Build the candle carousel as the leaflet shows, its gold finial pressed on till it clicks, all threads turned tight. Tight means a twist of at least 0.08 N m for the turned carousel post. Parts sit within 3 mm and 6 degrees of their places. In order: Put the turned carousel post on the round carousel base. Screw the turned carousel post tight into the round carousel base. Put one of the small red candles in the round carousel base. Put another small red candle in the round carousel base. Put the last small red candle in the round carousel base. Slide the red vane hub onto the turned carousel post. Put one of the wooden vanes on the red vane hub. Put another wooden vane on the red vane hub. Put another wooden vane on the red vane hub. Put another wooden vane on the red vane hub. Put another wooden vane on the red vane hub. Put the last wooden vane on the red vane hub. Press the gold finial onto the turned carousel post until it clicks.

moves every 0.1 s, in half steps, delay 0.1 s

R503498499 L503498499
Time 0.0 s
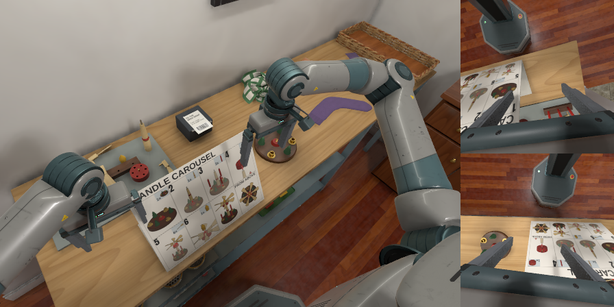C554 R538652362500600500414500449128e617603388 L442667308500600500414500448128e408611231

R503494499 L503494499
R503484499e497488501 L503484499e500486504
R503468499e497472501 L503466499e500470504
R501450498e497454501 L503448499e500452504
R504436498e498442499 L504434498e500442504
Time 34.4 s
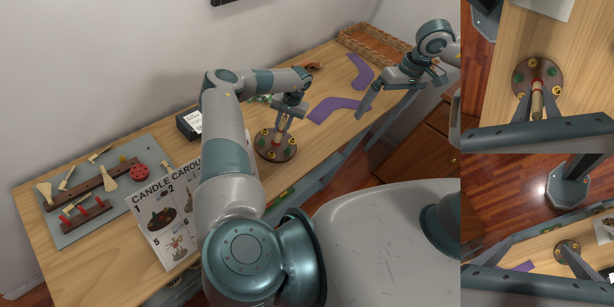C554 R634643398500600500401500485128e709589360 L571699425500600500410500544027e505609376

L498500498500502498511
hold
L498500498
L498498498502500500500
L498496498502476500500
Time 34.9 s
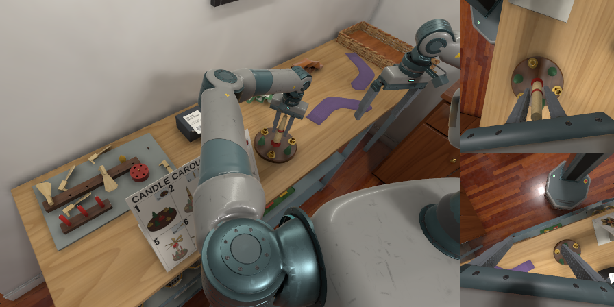C554 R634643398500600500401500485128e709589360 L571699425501600500411501545038e504609376

L498494498500432500500
L498494498500390500500e508494501
L499494496498366500500
L499496496500356500500
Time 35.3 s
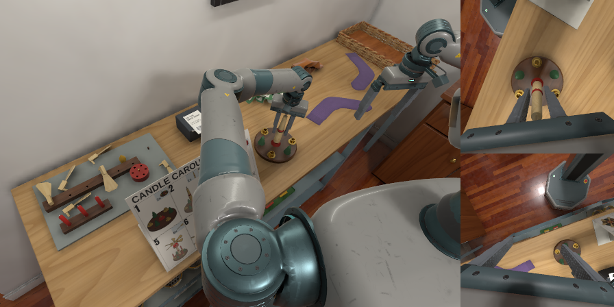C554 R634643398500600500401500485128e709589360 L571699425501600500402501519038e504609376

L499496496500354500500
L498498498500352500500
L498498498500352498500
L498498498500352498500
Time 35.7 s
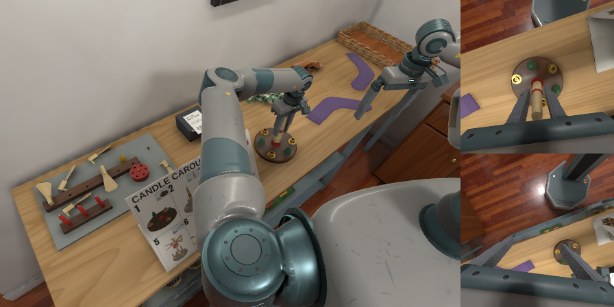C554 R634643398500600500401500485128e709589360 L571699425500600501418500443038e504608376

L498498498500352498500
L498498498498352498500
L498498498498352498500
L499498496498352498500
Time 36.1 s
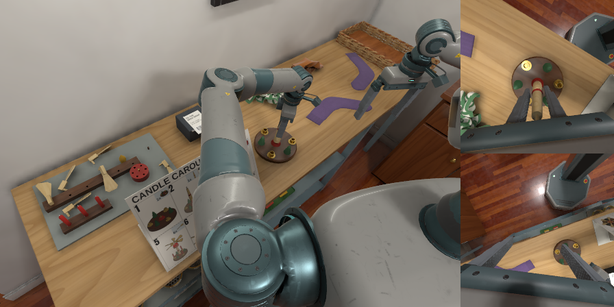C554 R634643398500600500401500485128e709589360 L571699425500600501485501401038e504608376

L499498496500352500500
L498498498500352500500
L498498498500352500500
L498498498500352500500
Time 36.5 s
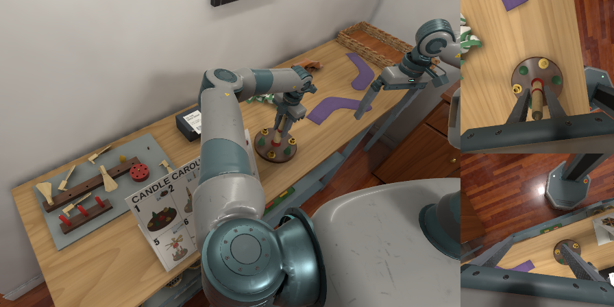C554 R634643398500600500401500485128e709589360 L571699425500600500561500421038e504609376

L498498498500352500500e506500499
L498498498500352500500
L498496498500352498500
L499496496500352498500
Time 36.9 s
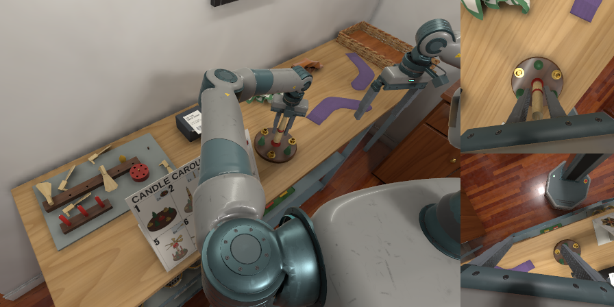C554 R634643398500600500401500485128e709589360 L571699425500600500599500490038e504609376

L499498496500352498500
L499498496498352500500
L498498498498350500500
L498498498498376500500
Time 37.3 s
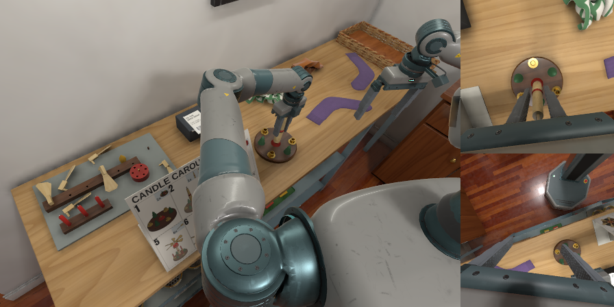C554 R634643398500600500401500485128e709589360 L571699425501600501576499565038e504609376

L498498498500418500500
L498498498500460500481
hold
hold
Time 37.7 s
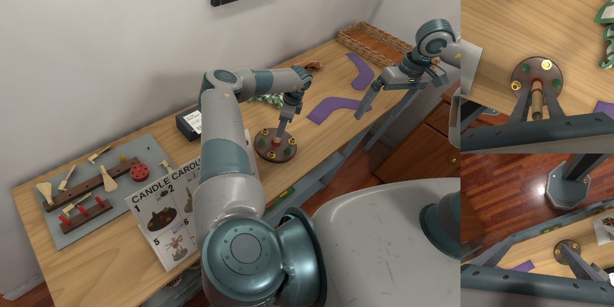C554 R634643398500600500401500485128e709589360 L571699425500600500531500595027e504609376

hold
L498500498500524500500
L498502498500566500500
L498504498502608500500
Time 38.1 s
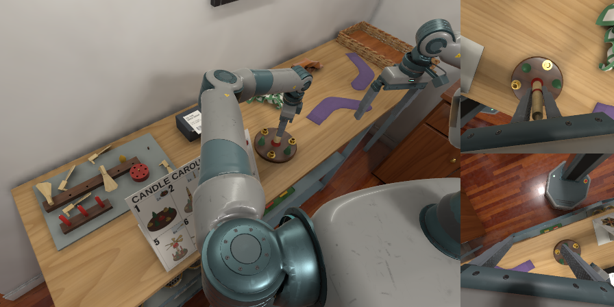C554 R634643398500600500401500485128e709589360 L571699425501600500531500595027e504609376

L498504498502632500500
L498504498502642500500
L498504498502644500500
L498504498502646500500
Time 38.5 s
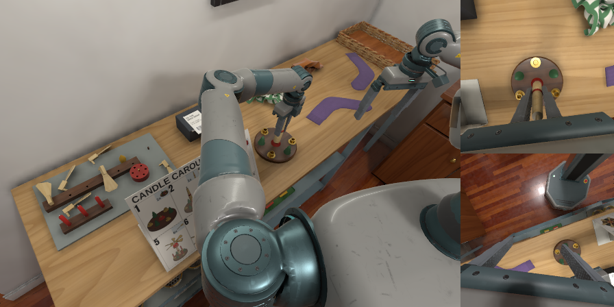C554 R634643398500600500401500485128e709589360 L571699425501600500581500559027e504609376

L498504498502646500500
L498504498502646500500
L498502498502646500500
L498502498502646500500
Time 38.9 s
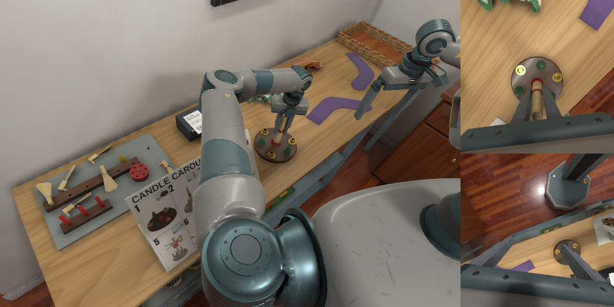C554 R634643398500600500401500485128e709589360 L571699425500600500599500484027e505609376

L498502498502646500500
L498502498502646498500
L498502498502648498500
L498502498502648498500
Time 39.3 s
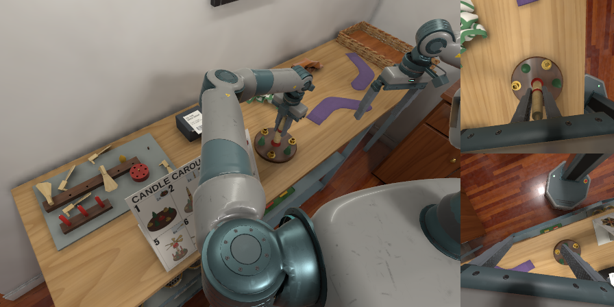C554 R634643398500600500401500485128e709589360 L571699425500600500557500418027e505609376

L498502498502646500500
L498502498502646500500
L498502498502646500500
L498502498502646500500
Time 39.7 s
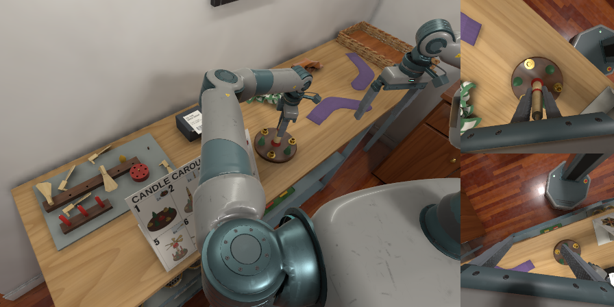C554 R634643398500600500401500485128e709589360 L571699425500600500481500402027e505609376

L498502498502646500500
L498502498502646498500
L498502498502646498500
L498502498502646498500
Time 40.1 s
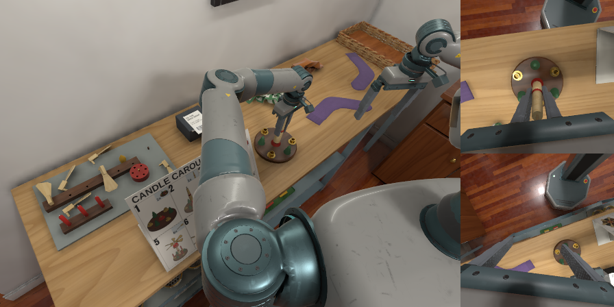C554 R634643398500600500401500485128e709589360 L571699425500600500417500444027e505609376

L498502498502646498500
L498502498502646498500
L498502498502648498500
L498502498502624498500
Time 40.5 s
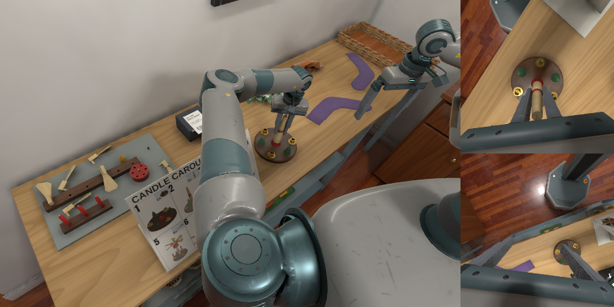C554 R634643398500600500401500485128e709589360 L571699425500600500402500520027e505609376

L498502498502580500500
hold
hold
hold
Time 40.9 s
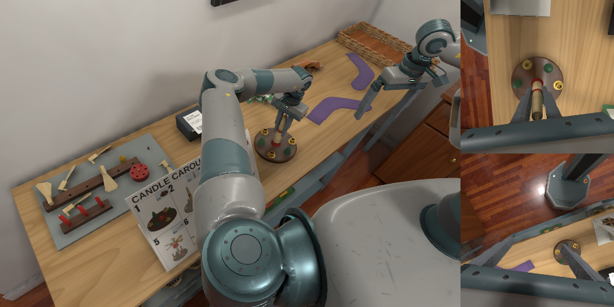C554 R634643398500600500401500485128e709589360 L571699425500600500426500567027e505609376

hold
L498502498500502498511
hold
hold
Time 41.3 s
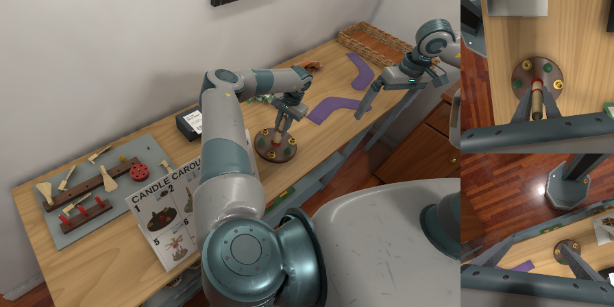C554 R634643398500600500401500485128e709589360 L571699425500600500427500569037e505609376

L498496498502500500500
L499496496502492500500
L499494496500456500500e506494501
L499494496500412500500
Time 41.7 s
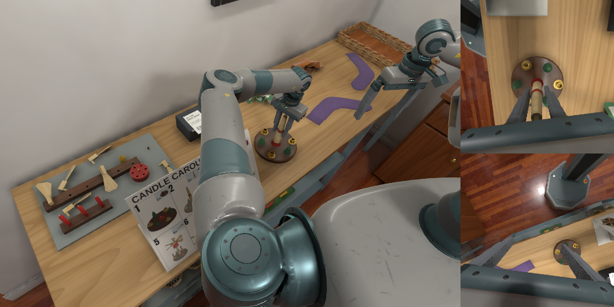C554 R634643398500600500401500485128e709589360 L571700425501600500427500569038e504609376

L498494498500378500500
L498496498500362500500
L498498498498358500500
L498498498498356498500
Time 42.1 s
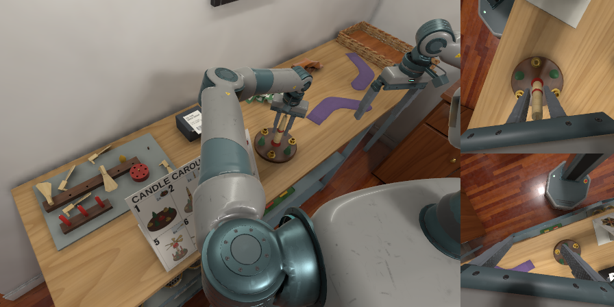C554 R634643398500600500401500485128e709589360 L571699425500600501405500530038e504608376

L498498498498356498500
L498498498500354500500
L498498498500354500500
L499498496500354500500
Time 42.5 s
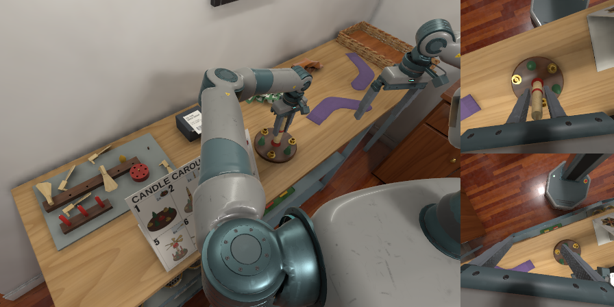C554 R634643398500600500401500485128e709589360 L571699425501600500417501445038e504608376

L499498496500356498500
L499498496500356498500
L498498498500356498500
L498498498498354498500
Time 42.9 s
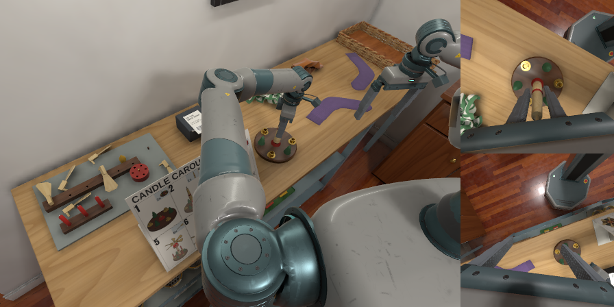C554 R634643398500600500401500485128e709589360 L571699425500600501481501402038e504609376

L498498498498354500500e508498499
L498498498498354500500
L498496498500356500500
L498498498500356500500
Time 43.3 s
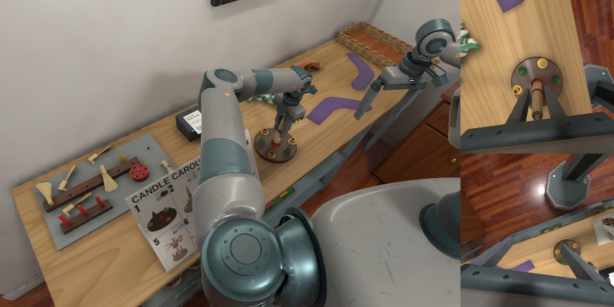C554 R634643398500600500401500485128e709589360 L571699425501600500557500418038e504608376

L498498498500356500500
L498498498500354500500
L498498498500354500500
L499498496500354500500
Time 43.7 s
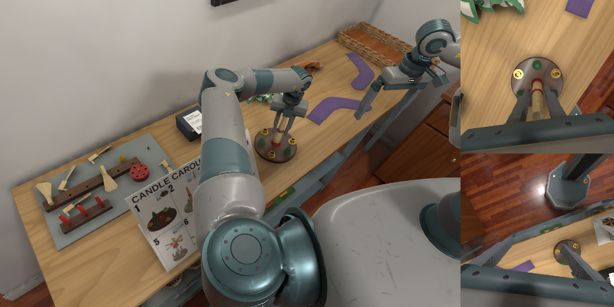C554 R634643398500600500401500485128e709589360 L571699425501600500599500483038e504608376

L499498496500354500500
L499498496500354498500
L498498498500356498500
L498498498500362498500
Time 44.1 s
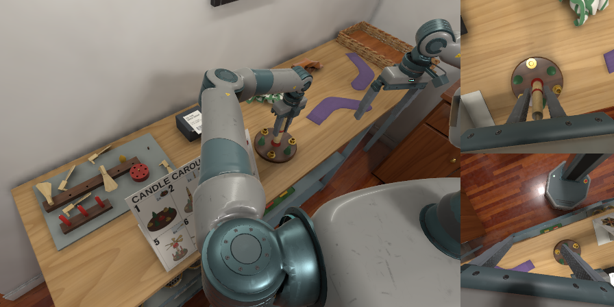C554 R634643398500600500401500485128e709589360 L571699425500600500581499559038e504609376

L498496498498400500500
L498496498498442500481
hold
hold
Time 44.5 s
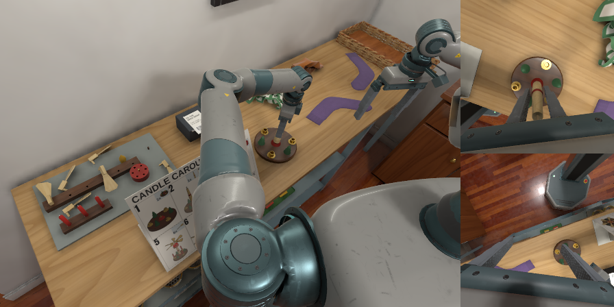C554 R634643398500600500401500485128e709589360 L571699425501600500532500595027e504609376

L498498498
L498498498500506500500
L498502498500544500500
L498504498502588500500
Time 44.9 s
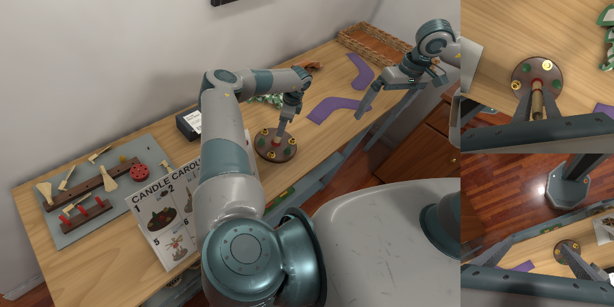C554 R634643398500600500401500485128e709589360 L571699425501600500530500595027e504609376

L498504498502622500500
L498504498502638500500
L498504498502644500500
L498504498502646500500
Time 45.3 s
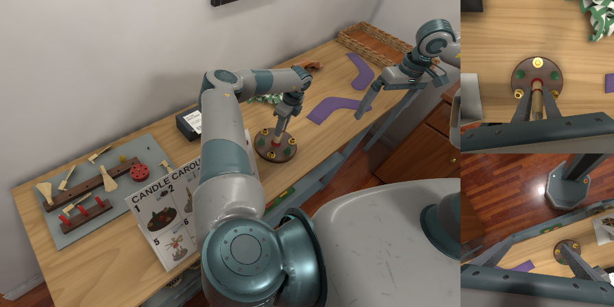C554 R634643398500600500401500485128e709589360 L571699425501600500575499567027e504609376

L498504498502646500500
L498504498502646500500
L498504498502646500500
L498504498502646500500
